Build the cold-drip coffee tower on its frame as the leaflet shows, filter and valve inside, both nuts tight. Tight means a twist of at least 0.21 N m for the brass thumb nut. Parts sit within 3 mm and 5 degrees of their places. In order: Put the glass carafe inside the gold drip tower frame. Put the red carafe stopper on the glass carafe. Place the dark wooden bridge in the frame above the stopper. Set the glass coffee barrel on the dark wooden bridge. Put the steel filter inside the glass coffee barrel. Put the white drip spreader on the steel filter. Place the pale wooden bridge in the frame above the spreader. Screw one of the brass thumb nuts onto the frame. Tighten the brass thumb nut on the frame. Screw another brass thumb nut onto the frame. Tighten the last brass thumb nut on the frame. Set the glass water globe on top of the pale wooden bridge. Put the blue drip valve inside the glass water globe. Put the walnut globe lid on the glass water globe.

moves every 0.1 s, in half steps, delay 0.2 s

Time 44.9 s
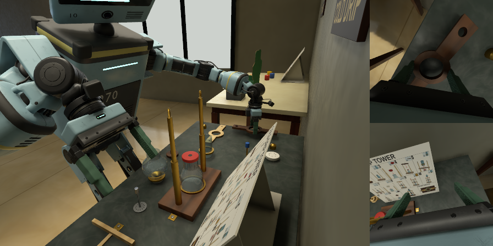C523 R472558327556576468450500413110e376552325 L584623498500600500486500401078e523547541

L450406475499516502500
L448406474501516503500
L449402472502518501500
L449404472500518500500e499464513
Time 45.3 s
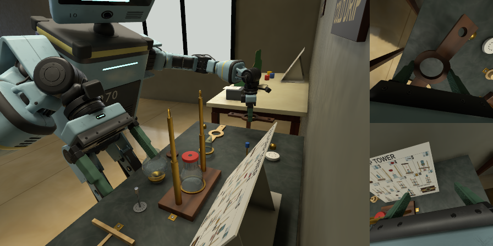C523 R472558327556576468450500413110e376552325 L575603493501600500476500403078e522539549

L449404472499518502500
L448404474499518502500
L449406472499518502500
L450406470501518503500
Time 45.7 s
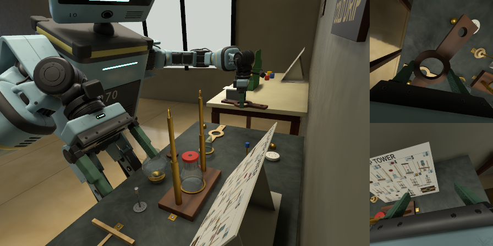C523 R472558327556576468450500413110e376552325 L564582488501600500464500407078e521532552

L448406468502518501500
L447408465500520500500e514466478
L446410462499522502500e515452474
L445412460499522502500e513432469
